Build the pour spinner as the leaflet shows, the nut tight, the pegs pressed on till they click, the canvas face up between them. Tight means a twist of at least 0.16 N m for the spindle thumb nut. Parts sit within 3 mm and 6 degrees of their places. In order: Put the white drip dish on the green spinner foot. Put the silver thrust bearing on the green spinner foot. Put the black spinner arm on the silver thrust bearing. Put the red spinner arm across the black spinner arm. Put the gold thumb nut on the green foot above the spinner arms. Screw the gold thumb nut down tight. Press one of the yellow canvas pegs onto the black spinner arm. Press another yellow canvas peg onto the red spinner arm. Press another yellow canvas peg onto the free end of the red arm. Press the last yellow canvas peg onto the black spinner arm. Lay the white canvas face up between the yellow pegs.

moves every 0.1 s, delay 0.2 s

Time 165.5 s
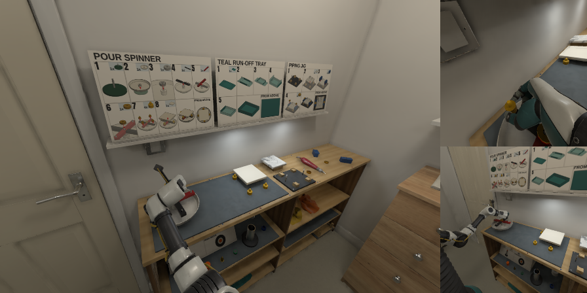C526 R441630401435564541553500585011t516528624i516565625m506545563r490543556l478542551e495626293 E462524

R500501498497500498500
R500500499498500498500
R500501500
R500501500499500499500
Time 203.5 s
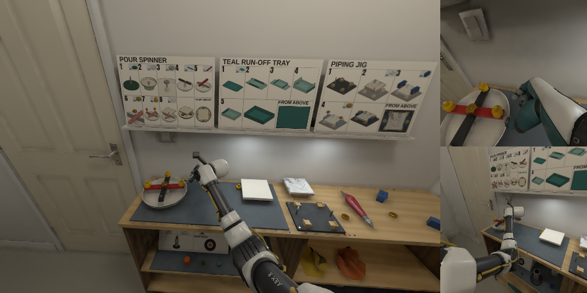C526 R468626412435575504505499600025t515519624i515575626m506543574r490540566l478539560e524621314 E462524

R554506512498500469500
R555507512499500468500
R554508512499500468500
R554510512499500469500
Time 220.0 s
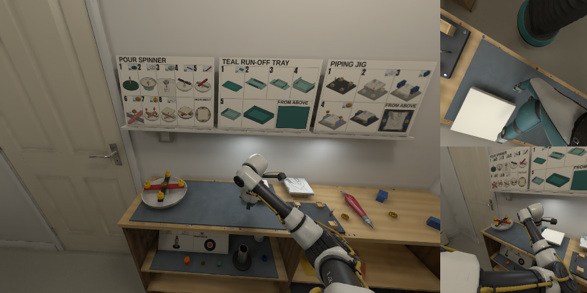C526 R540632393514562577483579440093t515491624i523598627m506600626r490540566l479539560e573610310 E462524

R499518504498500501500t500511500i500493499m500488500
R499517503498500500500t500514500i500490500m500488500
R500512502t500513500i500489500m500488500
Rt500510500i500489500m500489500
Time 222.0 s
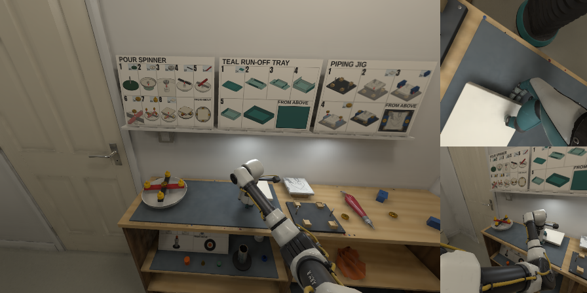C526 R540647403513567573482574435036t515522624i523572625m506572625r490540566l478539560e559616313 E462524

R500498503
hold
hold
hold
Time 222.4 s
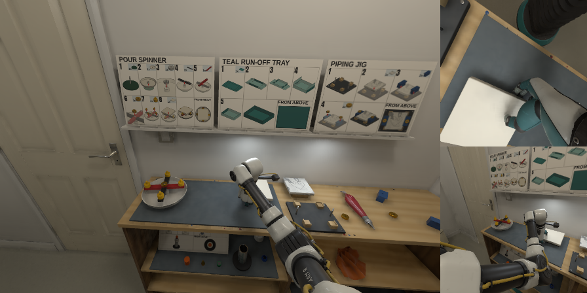C526 R540646406513567573482574435036t515522624i523572625m506572625r490540566l478539560e556616315 E462524

hold
R500497497506500499500t500505500i500497500m500495500
R499496495512500498500
R499495493516500497500i500500501m500495500
R499494493517500497500t500503500i500502500m500495500
R499494493516500497500t500503500m501500500
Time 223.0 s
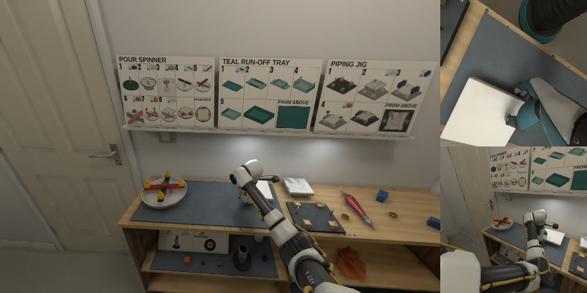C526 R540646405514562577483578440030t515525624i523571625m506569625r490540566l478539560e559617312 E462524

R498495493514500497500m500501500
R499496495509500498500t500503500
R499497497t500503500
Rt500503500
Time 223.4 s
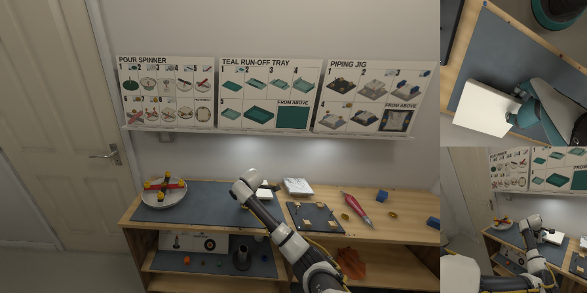C526 R540644404517544588486590458027t515528624i523573625m506568626r490540566l478539560e565621305 E462524

Rt500499500m500498499
Rt500506498i500496499m500494498r500500499l501500499
Rt501516494i499491498m500490496r500500497l501500497
Rt503526489i499486497m500486494
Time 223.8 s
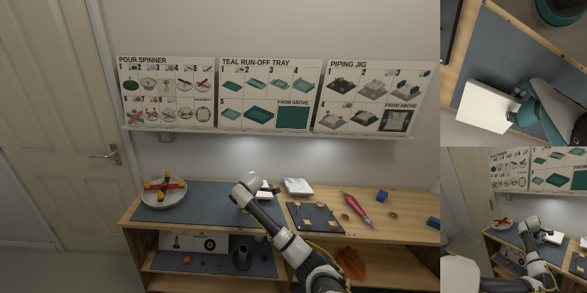C526 R540643403517541590487591461025t516531624i523573625m506569626r490540566l478539560e566621304 E462524

Rt503522491m500487495r500500497l501500497
Rt502520492i499491498m499485494r500500497l501500497
Ri499491498
Rt502521491i499490497m499484493r500500497l500500498
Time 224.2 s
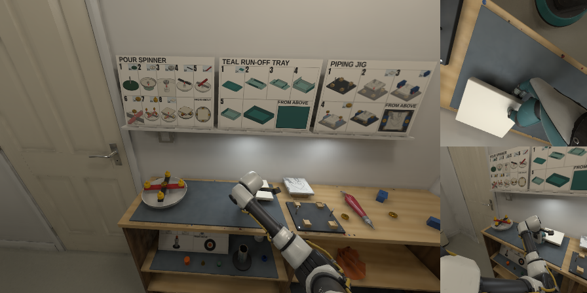C526 R540643403517541590487591461012t516539621i523566624m507565624r490540563l479539557e566621304 E462524

Rm499483493r500500497l500500498
Ri499490497l500500498
R500496498501500500500
R500492497504500500500t502522490m500484493r500501498l500501499
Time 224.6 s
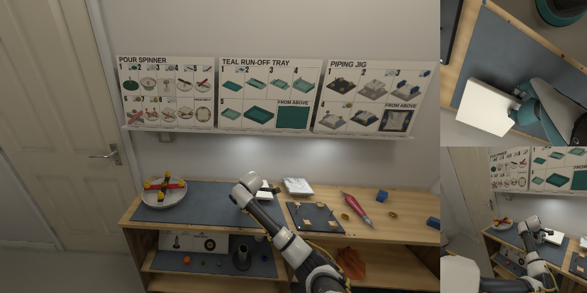C526 R540643403517541590487591461011t516538622i523565624m506565625r491540559l479539554e566621304 E462524

R500487496506501500500
R499485495508500500500
R499482493509500500500r499501499l500501499
R499481491510500499500
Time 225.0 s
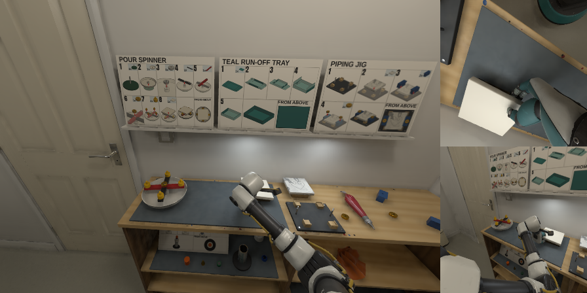C526 R540641403517537591487593465011t516538622i523565624m506564625r491541557l479540552e568621303 E462524

R499481490510501499500t499523490m500488495r499501499l500501499
R499482490510501499500
R499485492509500500500
R499488493507500500500t498524489r500502499l500501500
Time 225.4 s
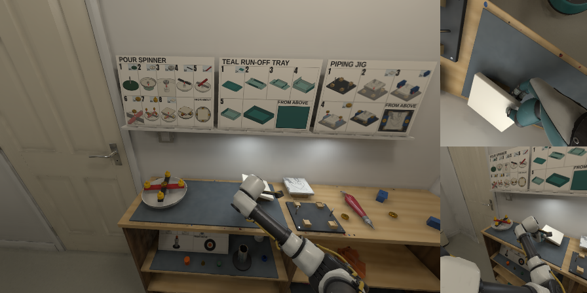C526 R540635400518525595488596477010t519537623i523565624m506561623r490541556l478541551e574620300 E462524

R499492496504500499500
hold
hold
R499498499501500500500t497524489
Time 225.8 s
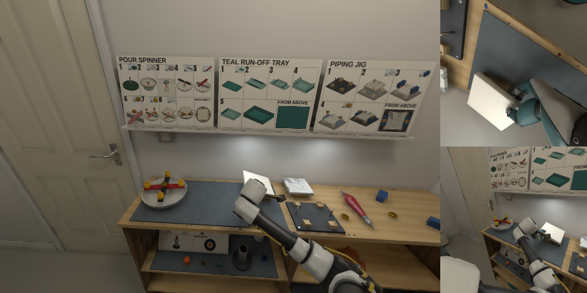C526 R540630398518517597488598485010t519537623i523565624m507561624r490543556l478542551e578618298 E462524

hold
hold
hold
B501507500
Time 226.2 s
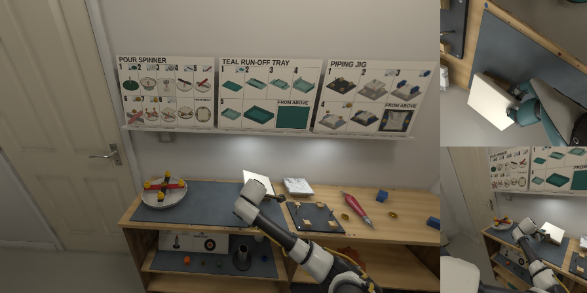C526 R540630398518516597488598486010t518537623i523565624m507561624r490543556l478542551e579618298 E462524

Rt496524489m499490496 B503519500
B506533499
B508545499
B510555499
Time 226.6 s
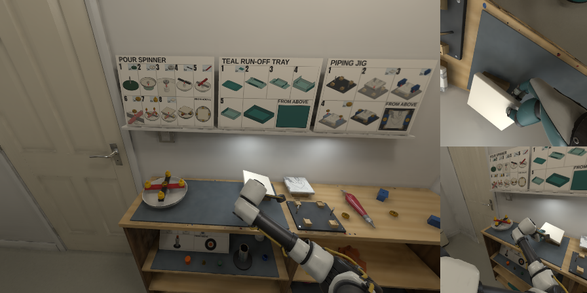C526 R539630397518516597488598486010t518538623i523565624m507561624r490543556l478542551e576618296 E462524

B511562499
B511565498
B511563498
B510559498
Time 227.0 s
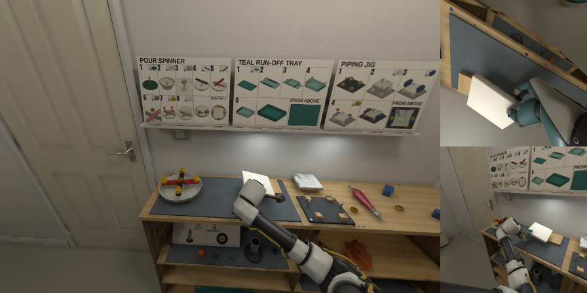C526 R539630397518516597488598487010t517538623i523565624m506562624r490543556l478542551e577619297 E462524

B509552499
B507542499
B505529500
Rt497523489 B503517500
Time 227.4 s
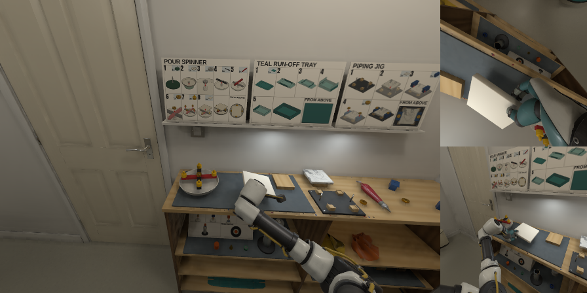C526 R540630398518516597488598486010t517538623i523565624m506562624r490543556l478542551e580618298 E462524

hold
hold
hold
hold
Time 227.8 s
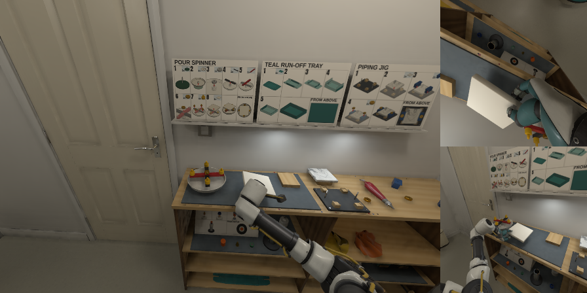C526 R541630399518516597488598486010t516538623i523564624m506562624r490543556l478542551e580618299 E462524

hold
hold
hold
hold
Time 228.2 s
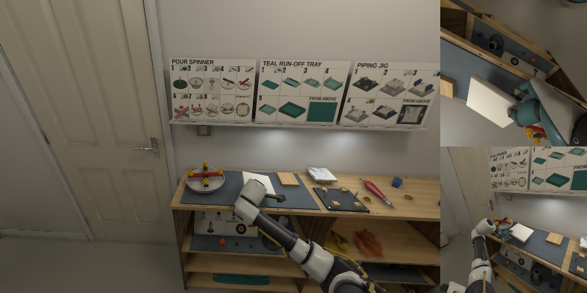C526 R540630398518516597488598486010t515538623i523564624m506562624r490543556l478542551e578618298 E462524

hold
hold
R498497499
R490494502
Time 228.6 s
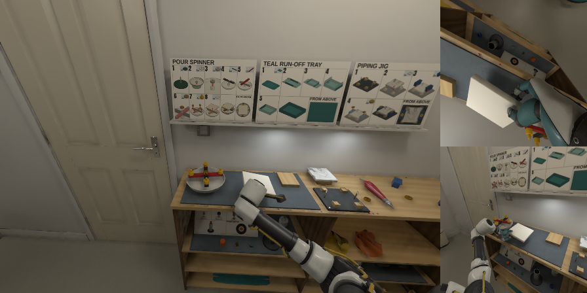C526 R540630398518516597488598486010t515538623i523564624m506562624r490543556l478542551e578618298 E462524

R480491506501499498500
R468486510501498497500
R459481512501497496500
R451477514501497496500
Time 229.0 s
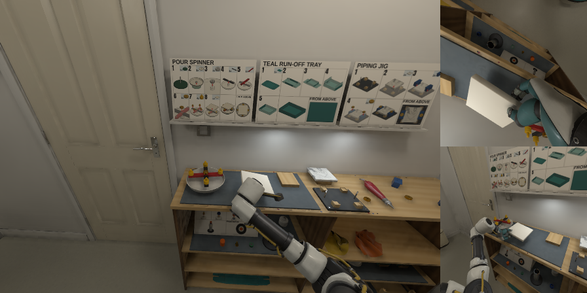C526 R537629399518515597489598487010t515538623i523564624m506562624r490543556l478542551e572622299 E462524

R448475516501497496500
R446475516501496495500
R446477516501496495500
R445480516502496495500
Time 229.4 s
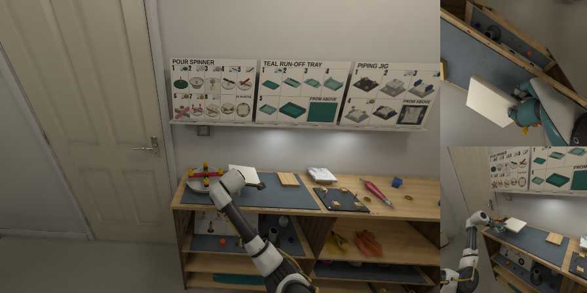C526 R520621405515514598494599487010t515538623i523564624m506562624r490543556l478542551e542630303 E462524

R445484516502496495500
R445491516502496495500
R444498516501496495500
R451507514501497496500
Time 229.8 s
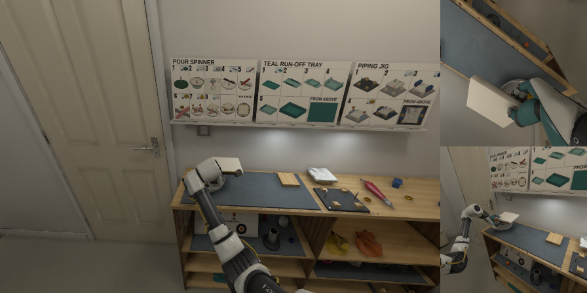C526 R499614412510512599501599488010t515538623i523564624m506563624r490543556l478542551e516625307 E462524

R458514512501497497500
R471517508501498498500
R482515505
R492509501
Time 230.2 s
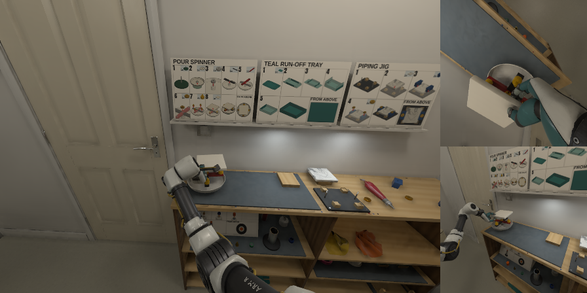C526 R478617418506511599508599489010t515538623i523564624m506563624r490543556l478542551e498616308 E462524

hold
hold
hold
hold
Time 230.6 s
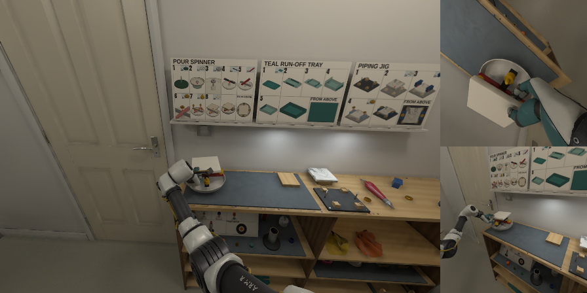C526 R474621419506510599509599489010t515538623i523564624m506563624r490543556l478542551e497615308 E462524

R500502498
R500505497501501501500
R500508497501502501500
R500507497501502501500
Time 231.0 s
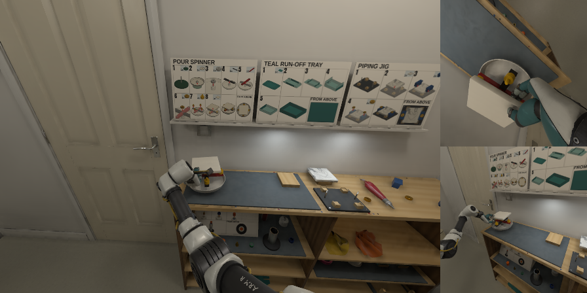C526 R474621419506510599508599489010t515538623i523564624m506563624r490543556l478542551e497615308 E462524

R500507498
R500507498
R500506499
R500506499
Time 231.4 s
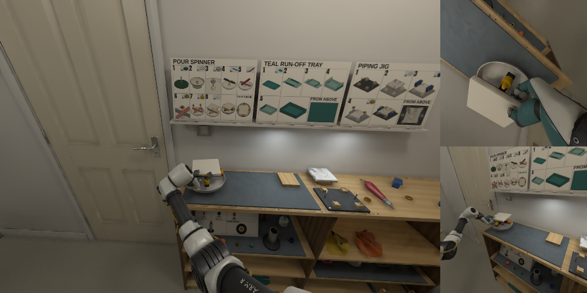C526 R475625419508510599507599490010t515538623i523564624m506563624r490543556l478542551e498616307 E462524

R500504499
R501503499
R501501499
hold
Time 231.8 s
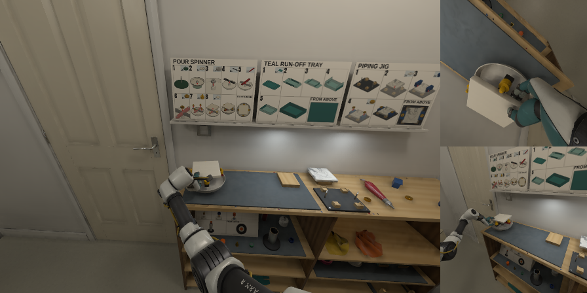C526 R475628419508510599507599490010t515538623i523564624m506563624r490543556l478542551e498617306 E462524

R500499499
hold
hold
Rt500523489i500492498
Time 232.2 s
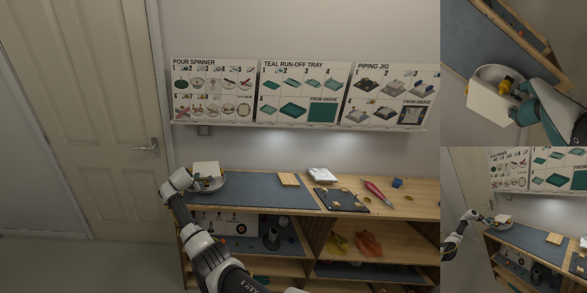C526 R475629419508510599507599490010t514538623i523564624m506563624r490543556l478542551e498617307 E462524

hold
Rt500512495i500496499m500494498
Rt499500500i499500500m500499500
Rt500498500i499502500m500502500
Rt500497500i500504500m500504500
Rt500488500i500510501m500509500r500499502l500499501
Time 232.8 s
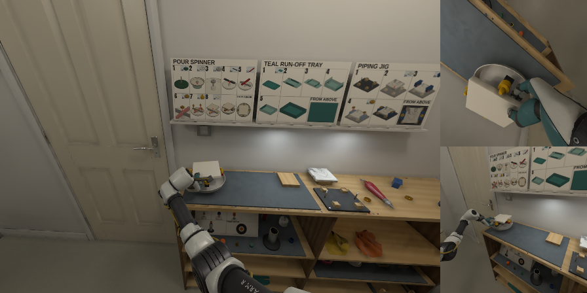C526 R475629419508510599507599490012t515537623i523564624m506563624r490543556l478542551e498617307 E462524

Rt500485501i501509501r500496504l501498505
Rt500488501i501504501r500499505l500499503
Rt500495501i501499501m500501501r500499503l501498505
R500498496r500501505l500500503
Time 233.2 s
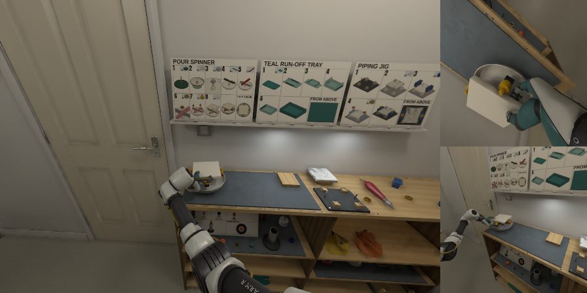C526 R475629420508510599507599490030t515526623i523573625m506571625r490542557l478541552e498617307 E462524

R501498492i500499500l500500502
R501498487l500500502
R502498482r500500502
R502498479
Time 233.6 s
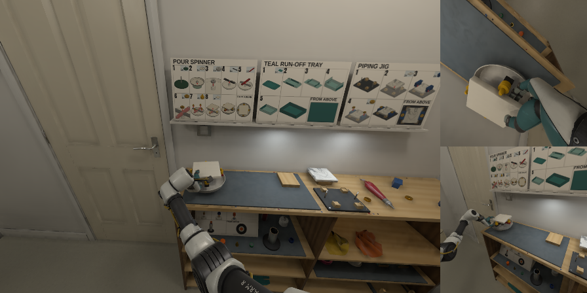C526 R475629419508510599507599490036t514521624i524572626m506572626r490541563l478540557e499618306 E462524

R502498476r500499501l501500501
R501490474498501502500r500499501
R499478473495501504500
R496464474493501505500l500499501
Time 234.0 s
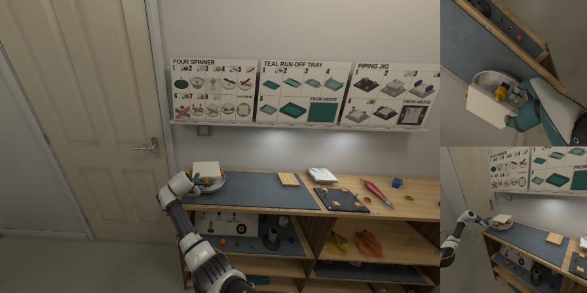C526 R476629411507510599507599490036t514521624i524572625m506572626r490541565l478540559e499623301 E462524

R495458476491501506500
R494457478490501506500
R495460480491501506500
R496467484492501505500
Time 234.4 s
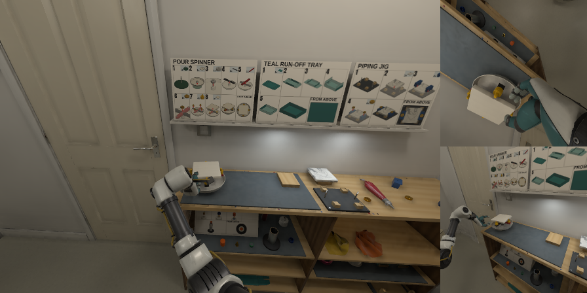C526 R475619402508518598501598482036t514521624i524572625m506572626r490540566l478539560e496623299 E462524

R497474488494501504500
R498483492
R499491495
hold
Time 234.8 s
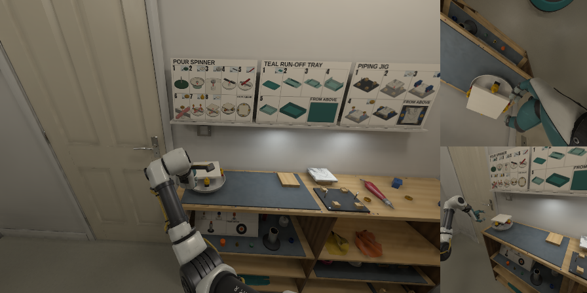C526 R473606395507530595493595471036t514521624i524572625m506572626r490540566l478539560e491616303 E462524

hold
hold
hold
hold
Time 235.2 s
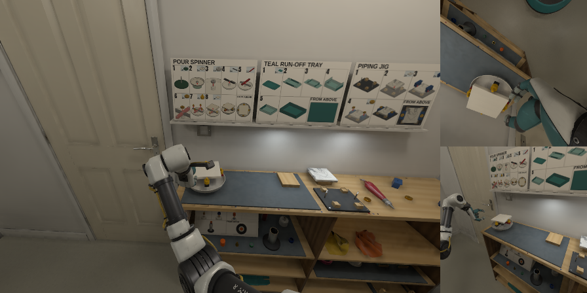C526 R473605395507530595493595470036t514521624i524572625m506572626r490540566l478539560e491616303 E462524

hold
hold
hold
hold
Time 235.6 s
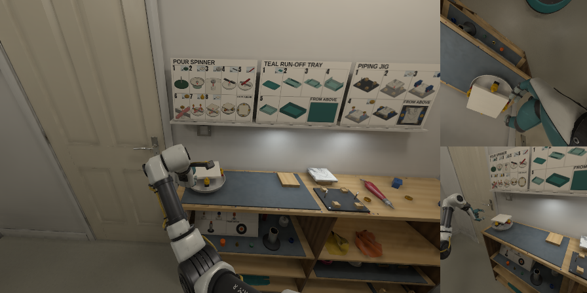C526 R473605395507530595493595470036t514521624i524572625m506572626r490540566l478539560e491616303 E462524

hold
hold
hold
hold
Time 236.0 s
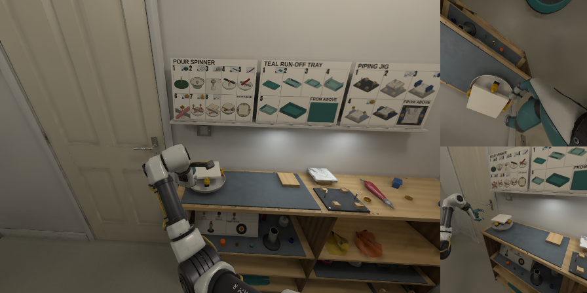C526 R473605395507530595493595470036t514521624i524572625m506572626r490540566l478539560e491616303 E462524

done
